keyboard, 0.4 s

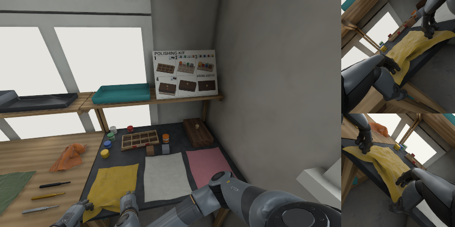R -200 710 275, -5 98 17, -34 -17 92, 58, tips 17 11 124, 27 83 125, 6 89 125, -16 83 121. L -386 711 239, -4 98 18, -1 18 -98, 58, tips 17 -11 123, 27 -85 124, 6 -86 124, -16 -83 121. Base. Head -25 32. Camera 720, 0 53 85, 100 0 0

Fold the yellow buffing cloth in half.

R> d1 f1 s4 x17 middle 0 -5 -1 L> a1 s7 x16 index 0 2 1 middle 0 2 1
